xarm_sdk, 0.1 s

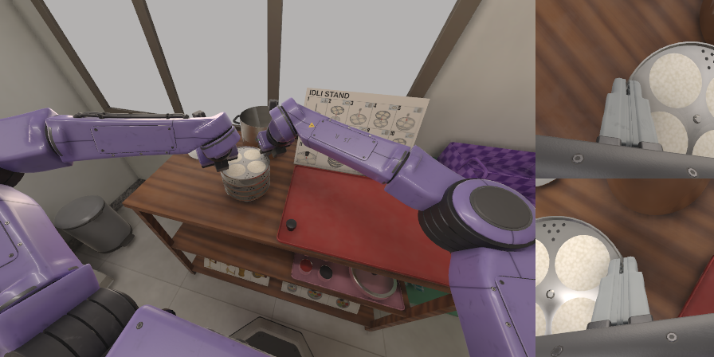R 592 169 928, 45 39 -80, 66 -75 0, 2. L 489 293 931, 46 39 -80, 66 -75 1, 2. Base. Head 17 45. Camera 128 23 1285, 68 21 -71, 29 -96 0
right.set_servo_cartesian([592.2, 169.1, 928.3, -179.8, -36.7, 40.9])
right.set_gripper_position(15)
left.set_servo_cartesian([489.0, 292.6, 931.1, 179.5, -37.0, 41.4])
left.set_gripper_position(15)
base.move(0.0, 0.0, 0.0)
head.move(17.0, 45.0)

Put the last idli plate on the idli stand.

right.set_servo_cartesian([594.5, 168.1, 928.8, -180.2, -36.9, 40.7])
right.set_gripper_position(4)
left.set_servo_cartesian([488.5, 293.0, 930.1, 179.8, -36.7, 41.0])
left.set_gripper_position(0)
